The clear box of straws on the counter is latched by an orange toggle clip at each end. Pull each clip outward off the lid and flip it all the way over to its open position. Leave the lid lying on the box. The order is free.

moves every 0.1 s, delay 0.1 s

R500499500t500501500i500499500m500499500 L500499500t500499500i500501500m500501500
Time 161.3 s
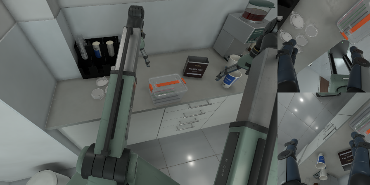C550 R613611353500600500416500554126t500425646i512574647m488574647e603560332 L498617404500600500584500446126t500575645i512426647m488426647e495566381

R497499503502498500500t500512500i500488500m500488500 L502499498502498499500t500488500i500512500m500512500
R493500508506495499500 L504499496505495499500i500512500m500512500
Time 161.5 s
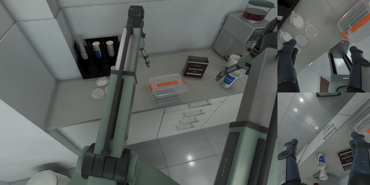C550 R613611353500600500416500554126t500426646i512573647m488573647e603560332 L498617404500600500584500446126t500574646i512427647m488427647e495566381

R487501516507490500500t500511499i500489499m500489499 L508500492506492498500t500489500i500511500m500511500
R482502523505486501500t500507499i500490499m500490499 L511501490504488498500t500493499i500511499m500511499
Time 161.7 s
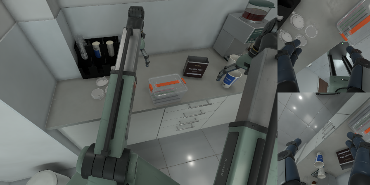C550 R612611354500600504414498551109t500436646i512562647m488562647e602560332 L499617403501600503586501449110t500564646i512437647m488437647e495566379

R477505531504482503500t500506500i500489500m500489500 L514504488501485497500t500494500i500511500m500511500
R473508537505480504500t500506500i500488500m500488500 L517507488499482497500t500494500i500511500m500511500
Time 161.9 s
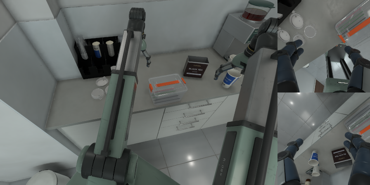C550 R607612361498600507408496540097t500441645i512555646m488555646e599561335 L502618401502600506591500458097t500559646i512445647m488445647e496567375

R470513540507479503500t500506500i500488500m500488500 L519511486497480497500t500494500i500512500m500512500
R467517542509478502500t500507500i500488500m500488500 L520514485496479498500t500493500i500512500m500512500
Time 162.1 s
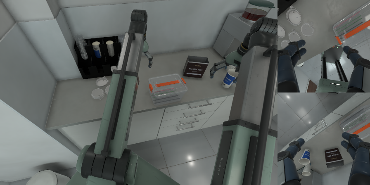C550 R603613366496600509405493531089t500444646i512550647m488550647e598562338 L504619399503600505594499466090t500557646i512449647m488449647e497568374

R466523543510477502500t500508500i500488500m500488500 L520518484496478498500t500492500i500512500m500512500
R466527544511478501500t500509500i500488500m500488500 L521521484497478498500t500491500i500512500m500512500
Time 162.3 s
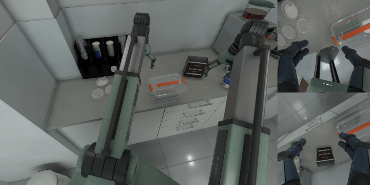C550 R597616373493599513402491518078t500447646i512543647m488543647e594564342 L508622397504600503598497478079t500553646i512457647m488457647e500570373

R466531544511479501500t500509500i500488500m500488500 L521525484498479497500t500491500i500512500m500512500
R468534542511480500500t500509500i500488500m500488500 L520527484498479497500t500491500i500512500m500512500
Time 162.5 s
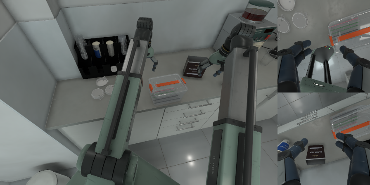C550 R591621381490598518401490503066t500453646i512536647m488536647e591569346 L511626394505600502600495492067t500548646i512463647m488463647e502573371

R470535539511482500500t500509500i500494500m500494500 L518528485499481497500t500491500i500510500m500510500
R473535535510484500500t500511500i500495500m500495500 L516527487499482498500t500489500i500505500m500505500
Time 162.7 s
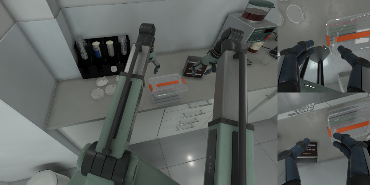C550 R586628389488597523401490491054t500458646i512529647m488529647e587574351 L515631391506600502600494505055t500542646i512470647m488470647e504577368

R477530529508487500500t500512500i500496500m500496500 L514524489499485498500t500488500i500504500m500504500
R482525523507490500500t500512500 L511520491499488498500t500488500
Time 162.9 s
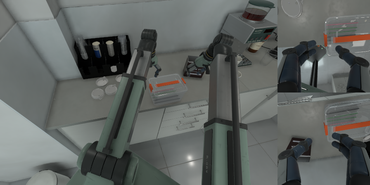C550 R581634395485595527402491481046t500464646i512527647m488527647e584580354 L518636389507600502599493515045t500536646i512474647m488474647e506582365

R488517515505494500500t500504499i500495499m500495499 L507514494500493499500t500496499i500505499m500505499
R494509507t500513496i500488497m500488497 Lt500488496i500512497m500512497
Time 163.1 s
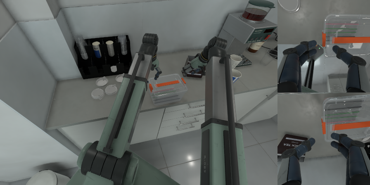C550 R578638399484594530404491475036t500471646i512525647m488525647e582585357 L519640388508600502597492522036t500529646i512475647m488475647e507585364

Rt500505499i500496499m500496499 L502502499500499500500t500494499i500504499m500504499
Rt500511497i500494498m500494498 Lt500489497i500506498m500506498
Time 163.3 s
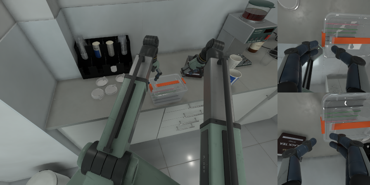C550 R577640400483594531404492473025t500476644i512519645m488519645e581587358 L520641387508600502597491524026t500524644i512481645m488481645e507587363

Rt500496502i500507502m500507502 Lt500503502i500493502m500493502
hold
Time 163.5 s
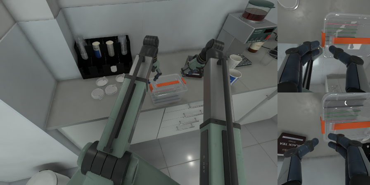C550 R577640400483594531404492473020t500480643i512518645m488518645e581588358 L520641387508600502597491524020t500520643i512483645m488483645e508587363

hold
L500498499
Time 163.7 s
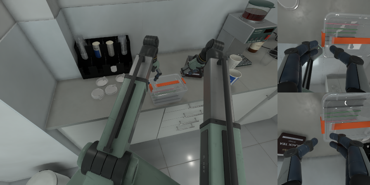C550 R577640400483594531404492473030t500476645i512523646m488523646e581588357 L520641387508600502597491524030t500524645i512477647m488477647e508587363

R501498499i500501500m500501500 Li500499500m500499500
hold
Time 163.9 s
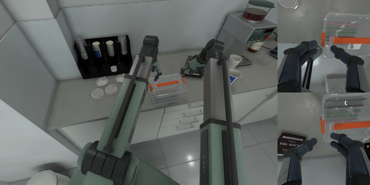C550 R577640400483594531404492473033t500474645i512524647m488524647e581588357 L520641387508600502597491524032t500525645i512476647m488476647e508587363

hold
hold
R501505501 L499505499
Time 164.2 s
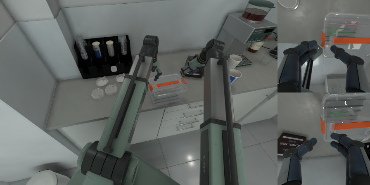C550 R577639400483594531404492473033t500474645i512525647m488525647e581587357 L520641387508600502597491524032t500525645i512476647m488476647e508587363

R502512503 L498511499
R503519505 L497519499
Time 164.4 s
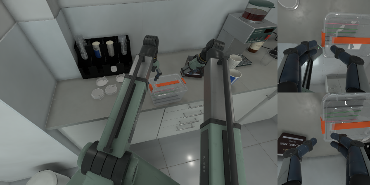C550 R577640400483594531404492473033t500474645i512525647m488525647e581588357 L520641387508600502597491524032t500525645i512476647m488476647e507587363

R503523506 L496523500
R503523506 L496523500
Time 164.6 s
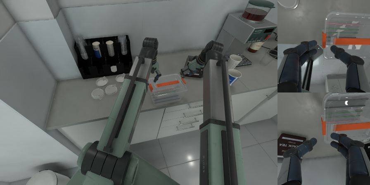C550 R577643401483594531404492473033t500474645i512525647m488525647e582590358 L520644387508600502597491524032t500525645i512476647m488476647e507590363

R502521505 L496521500
R502517503 L498516499
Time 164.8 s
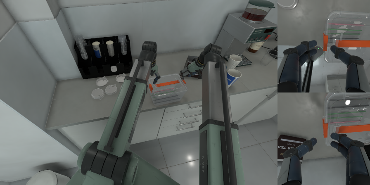C550 R578647402483594531404492473033t500474645i512525647m488525647e582594359 L519649387508600502597491524032t500525645i512476647m488476647e506593362

R501512501 L499512499
hold
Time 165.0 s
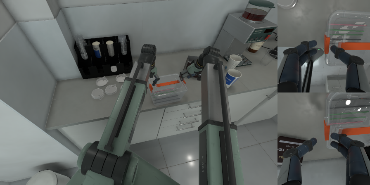C550 R578651403483594531404492473033t500474645i512525647m488525647e582597360 L518652387508600502597491524032t500525645i512476647m488476647e506596362

R500503499 L500502500
hold
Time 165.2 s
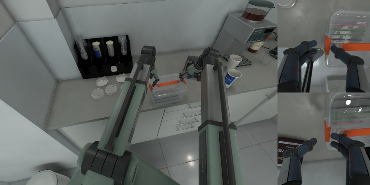C550 R578652403483593531404492473033t500474645i512524646m488525647e583598360 L518653387509600502597491524032t500525645i512476647m488476647e506597362

hold
L497501499
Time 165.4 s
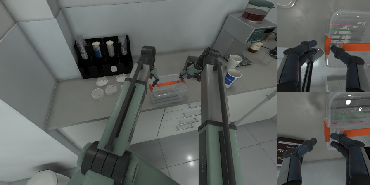C550 R578652403483593531404492473033t500474645i512524646m488525647e583598360 L518653387509600502597491524032t500525645i512476647m488476647e506597362

L493501498
R501503500 L490501498
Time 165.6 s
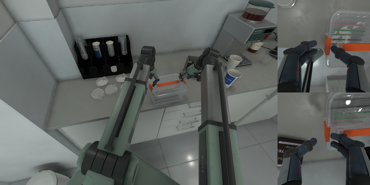C550 R578652403483593531404491473033t500474645i512524646m488525647e583598360 L518653387509600502597491524034t500527646i512476647m488476647e505597362

L489501497
L487500497t500497500
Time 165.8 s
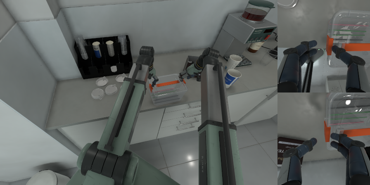C550 R578652404483593531404491473033t500474645i512525646m488525647e583598360 L516653387509600502597490524036t500529646i512476647m488476647e504597362

Ri500500501 L485500496t500494499
L484502496t500494499
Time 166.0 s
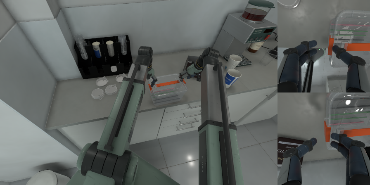C550 R578652404483593531404491473033t500474645i512525646m488525647e583598360 L514653386509600502597491524036t500529646i512476647m488476647e502597361

Ri500500502 L485505496t500495499
R501502499 L487509497t500499500
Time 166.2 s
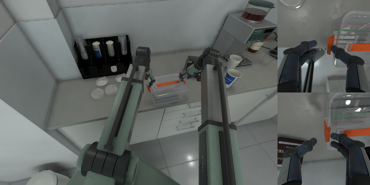C550 R578652403483593531404491473033t500474645i512524646m488525647e583598360 L511654385509600502597491524032t500525645i512476647m488476647e500597360

R502501500 L490511498t500501500
R505501500 L494509499
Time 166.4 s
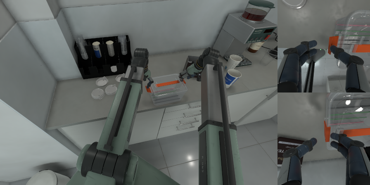C550 R578652403483593531404491473033t500474645i512524647m488525647e583598360 L509655385509600502597491524031t500524645i512476647m488476647e499598360

R507501501
R509501502
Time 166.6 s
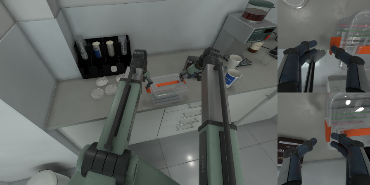C550 R579652404483593531404491473034t500474645i512526648m488525647e583598361 L508657385509600502597491524033t500526645i512476647m488476647e497600359

R510500502
R511500503i500496499
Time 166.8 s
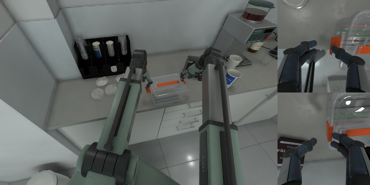C550 R580651404483593531404491473035t500474645i512528648m488525647e584598361 L508657385509600502597491524034t500526645i512476647m488476647e497600359

R513499503
R514501503i500492498
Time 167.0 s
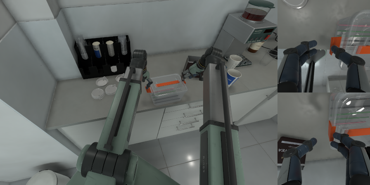C550 R582651404483593531404491473036t500474645i512530648m488525647e586597361 L508657385509600502597491524034t500527645i512476647m488476647e497600359

R514503503i500490497 L500502500t500498501
R514507503i500488497
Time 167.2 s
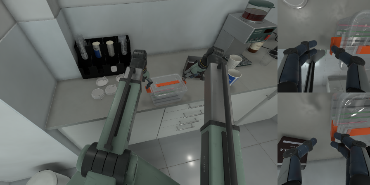C550 R584651405483593531404491473036t500474645i512530648m488525647e587597362 L508657385509600502597491524034t500527645i512476647m488476647e497600359

R512510503i500492498
R509510502i500497500
